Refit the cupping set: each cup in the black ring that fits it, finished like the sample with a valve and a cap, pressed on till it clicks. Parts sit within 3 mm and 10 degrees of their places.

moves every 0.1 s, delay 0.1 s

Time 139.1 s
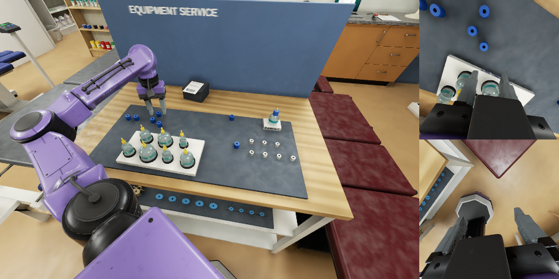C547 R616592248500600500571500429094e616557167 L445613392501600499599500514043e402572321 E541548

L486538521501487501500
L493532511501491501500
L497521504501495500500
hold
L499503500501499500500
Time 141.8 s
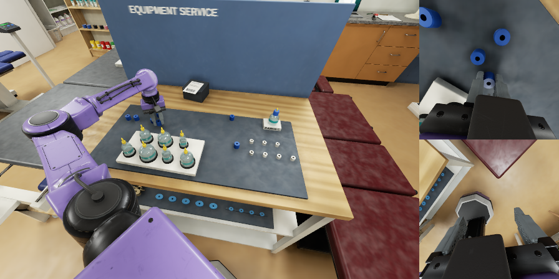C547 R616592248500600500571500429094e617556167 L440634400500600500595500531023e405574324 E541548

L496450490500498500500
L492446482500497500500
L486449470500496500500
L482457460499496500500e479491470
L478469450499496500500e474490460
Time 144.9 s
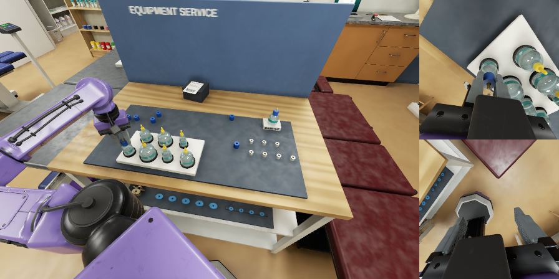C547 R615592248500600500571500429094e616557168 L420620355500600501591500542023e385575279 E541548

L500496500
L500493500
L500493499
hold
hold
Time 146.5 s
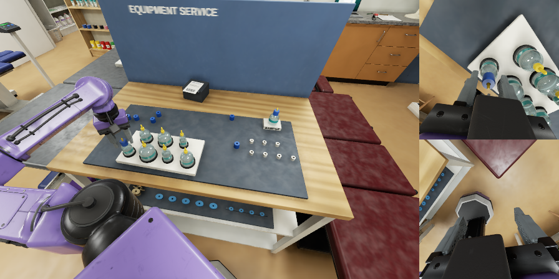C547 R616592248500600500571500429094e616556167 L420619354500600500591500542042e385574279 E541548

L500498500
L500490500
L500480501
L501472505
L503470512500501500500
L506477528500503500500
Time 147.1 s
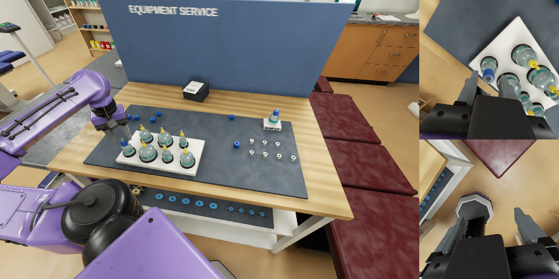C547 R616592248500600500571500429094e617556167 L420613355500600500591500542042e385572280 E541548

L509487544500505500500e508498545
L512499556500507500500e513506556
L513507562500507500500e518507558
L513512563501508500500
L513515562501508500500
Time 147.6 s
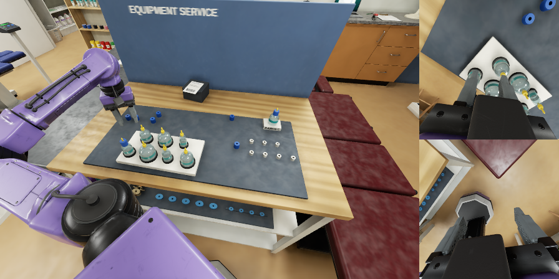C547 R616592248500600500571500429094e617557167 L424608374500600499594500535042e390571299 E541548

L512519561502508501500
L512524558501508501500
L510531550502507501500
L508534539502506500500
L504532524
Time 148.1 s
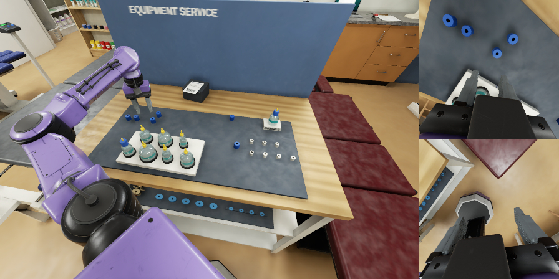C547 R616592248500600500571500429094e616557167 L430618400501600499597500524042e403573322 E541548

L501524512501502501500
L500514504501501501500
hold
hold
hold
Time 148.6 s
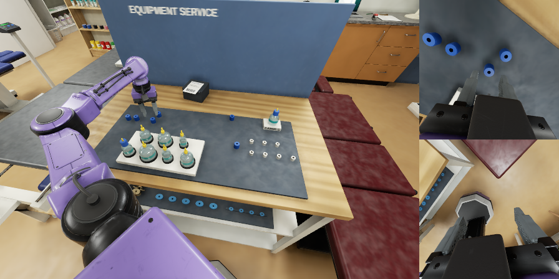C547 R616592248500600500571500429094e617557167 L431628407500600500598500520042e407574327 E541548

L499507500
L499514500
L499521500
L500522500
L500519500
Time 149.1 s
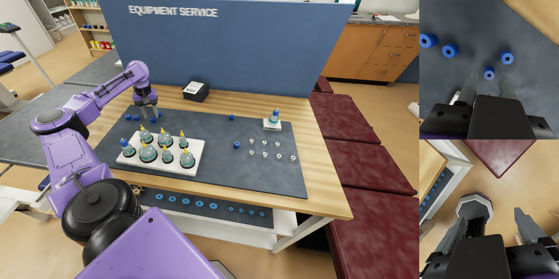C547 R616592248500600500571500429094e617557167 L431632407500600500598500520042e407575326 E541548

L500514499
L500508500
hold
L500500500
hold
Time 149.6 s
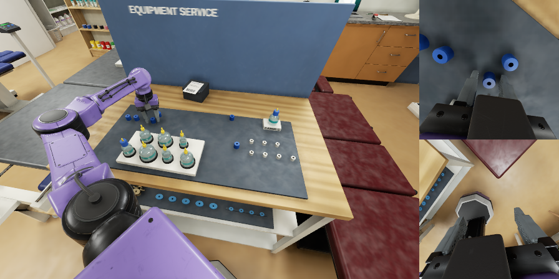C547 R616592248500600500571500429094e617557167 L431638407500600500598500520042e408575327 E541548

hold
hold
L500500500500500500460
L500500500500500500460
L500500500500500500473
hold
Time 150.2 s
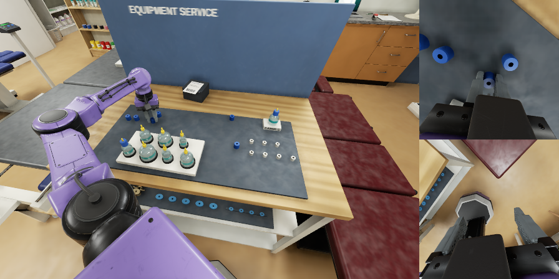C547 R616592248500600500571500429094e617557167 L431638407500600500598500520023e407575327 E541548

L500499500
L500493500
L500484500
L500472498
L500463495
L501456488500499500500
L502453478500498500500
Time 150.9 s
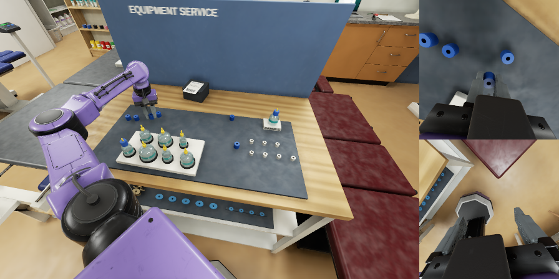C547 R616592248500600500571500429094e617557167 L431629406500600500598500520023e406574326 E541548

L503456466
L503462457499498500500
Re500501500 L503471450e477496469
L503477447499498500500
L503484449
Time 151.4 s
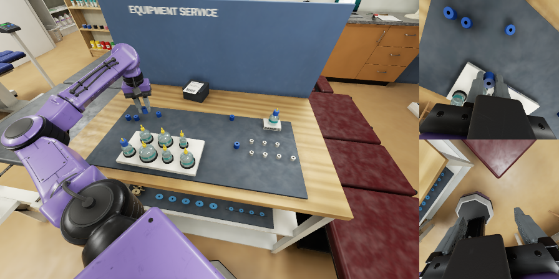C547 R616592248500600500571500429094e617556167 L432611391500600501597500523023e398573316 E541548

L503488455
L503495466
L502501478498499499500
L501503489
hold
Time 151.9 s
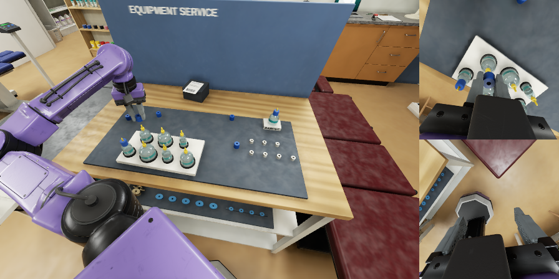C547 R616592248500600500571500429094e617556167 L433606373500600501597500524023e391571303 E541548

L501501499
hold
hold
L500508499
L500516499
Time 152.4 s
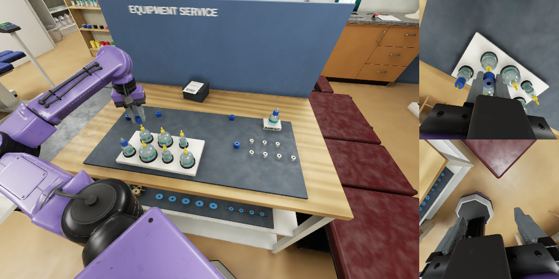C547 R616592248500600500571500429094e617556167 L433606372500600500597500525023e391571302 E541548

L499523499
L499524500
L499523500
L500519500
L501515500
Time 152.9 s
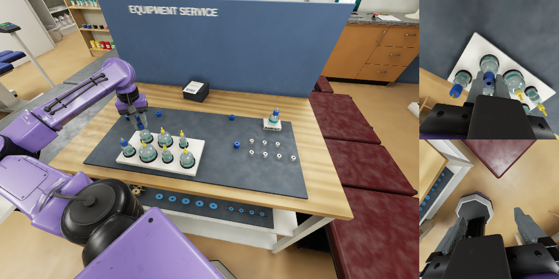C547 R616592248500600500571500429094e617556167 L433616372500600500597500525023e390573301 E541548

L500512500
L500511499
L500513499
hold
hold
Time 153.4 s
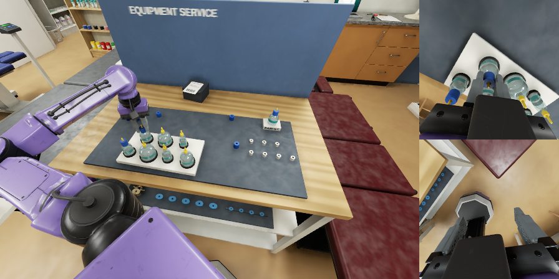C547 R615592249500600500571500429094e616557168 L433619373500600501597499525023e390574301 E541548

L500505500
L500499500
L500496500
L500493500
L500493500
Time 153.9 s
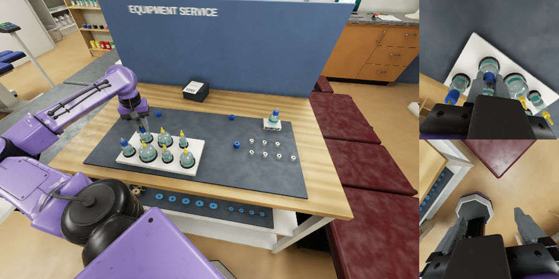C547 R616592248500600500571500429094e617556167 L433619372500600500597500525023e390573300 E541548

hold
hold
hold
L500503500
L500505499
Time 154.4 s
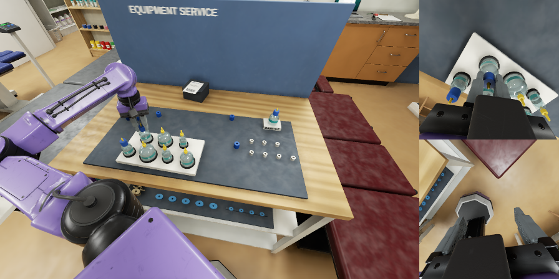C547 R616592248500600500571500429094e617556167 L433618372500600500597500525023e390573300 E541548

L500505499
hold
hold
hold
L500500500500500500519
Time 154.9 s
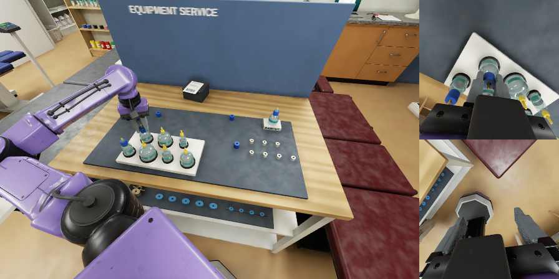C547 R616592248500600500571500429094e617556167 L433619372500600500597500525023e390573300 E541548

hold
hold
hold
L500498500
L500490500
L500481501
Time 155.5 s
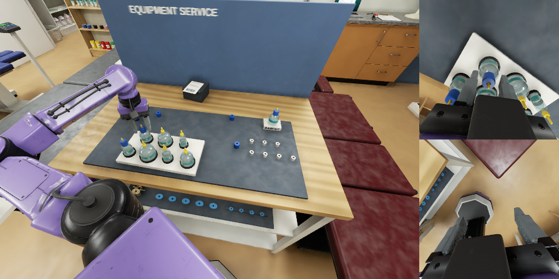C547 R616592248500600500571500429094e617556167 L433619372500600500597500525042e390573300 E541548

L500478505
L501481512500501501500
L501491526
L502501541500502500500
L503512554500503500500
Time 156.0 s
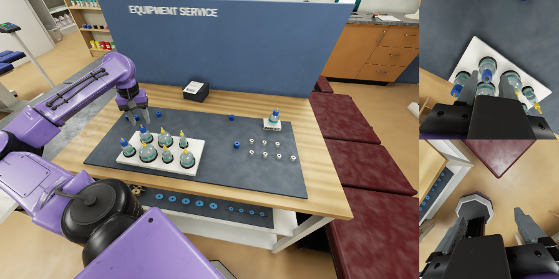C547 R616592248500600500571500429094e617557167 L433611376500600500597500524042e392572305 E541548

L504518561501504500500
L504521563501504500500
L503523562501504500500
L503523558501504501500
L502523552502503501500
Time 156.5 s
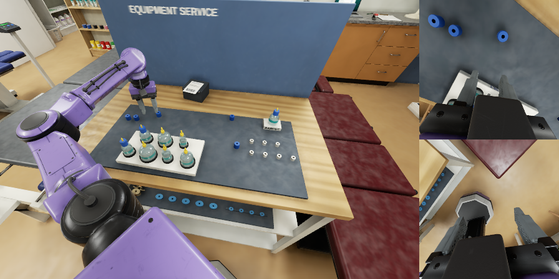C547 R616592248500600500571500429094e617557167 L435619402501600499598499519042e405573324 E541548

L502520539
L501516525502501500500
L500509512
hold
L499501501
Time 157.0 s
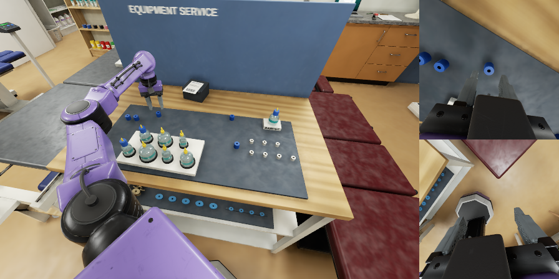C547 R616592248500600500571500429094e616556167 L436627418501600499599499516042e419575336 E541548

hold
hold
L500507500
L500514500
L499521500
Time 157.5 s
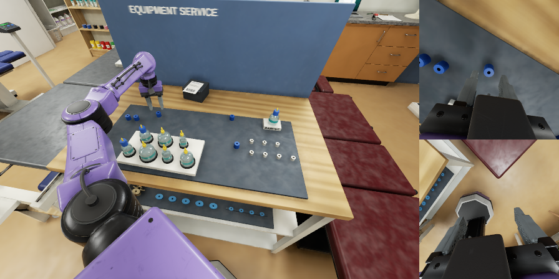C547 R616592248500600500571500429094e616556167 L435628418500600500599500515042e419575336 E541548

L499522500
L500519500
L500514499
L500507500
hold
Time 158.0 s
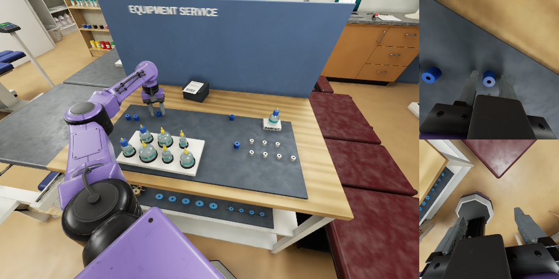C547 R616592248500600500571500429094e617556167 L435637418500600500599500515042e420576336 E541548

hold
hold
L500500500500500501460
L500500499500500501460
L500500499500500500463
L500500500
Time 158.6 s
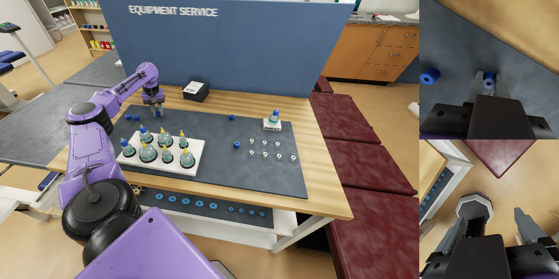C547 R616592248500600500571500429094e617556167 L435637418500600500599500515024e420577336 E541548

L500496500
L500489500
L500477498
L501465493
L502459482
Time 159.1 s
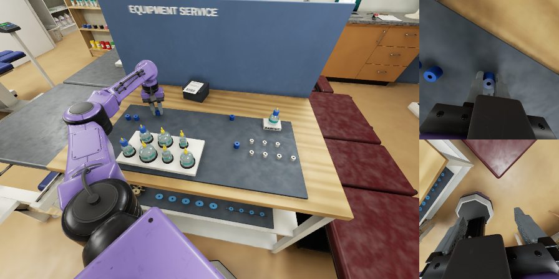C547 R616592248500600500571500429094e617556167 L435634418500600500599500516024e419576336 E541548

L503457467500499500500
L503461453
L503467444499498500500
L504474439
Re500500500 L505478438498498500500e469499462
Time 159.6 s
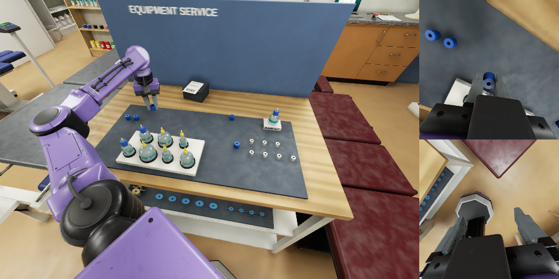C547 R616592248500600500571500429094e617556167 L436616403500600502599500517024e406573325 E541548

L505480437498498500500
L504481436498498500500
L505481436498498500500
L505482435498498500500
L505487438
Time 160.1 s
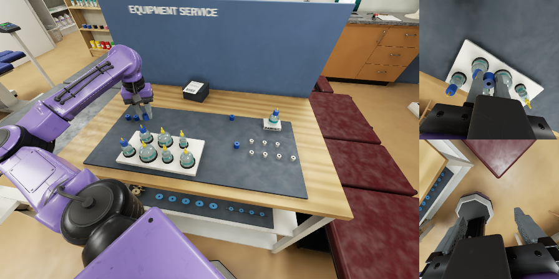C547 R616592248500600500571500429094e617557167 L439607375500600502598500520024e393573307 E541548

L504494442499499500500
L503502453
L503509469498499499500
L502511484
hold
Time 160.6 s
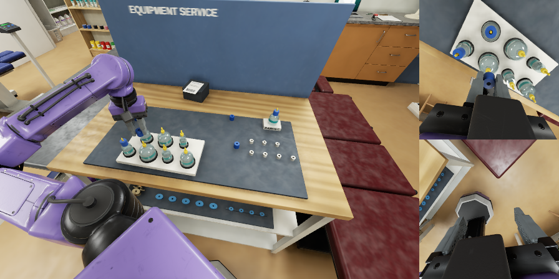C547 R616592248500600500571500429094e617557167 L440604352500600502598500522024e387572291 E541548

L500503499500500500500
hold
hold
L500508499
L500516500
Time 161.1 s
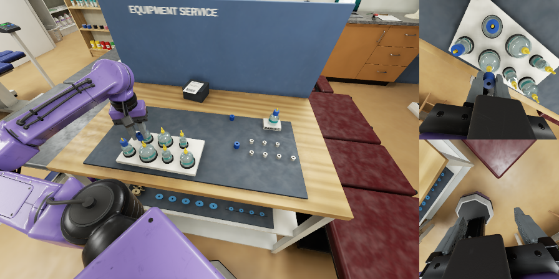C547 R616592248500600500571500429094e617557167 L441606350500600501598500522024e387573289 E541548

L500523500
L500525500
L500523499
L500519499
L500515500
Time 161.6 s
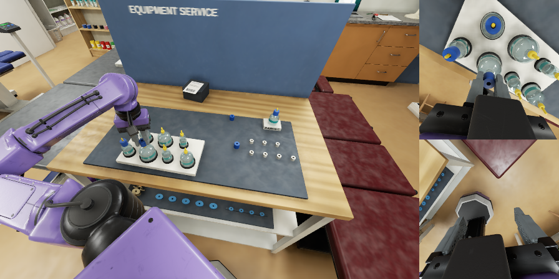C547 R616592248500600500571500429094e617557167 L441616350500600500598500522024e387576288 E541548

L500512500
L500511500
L500512500
L500513500
L500511501
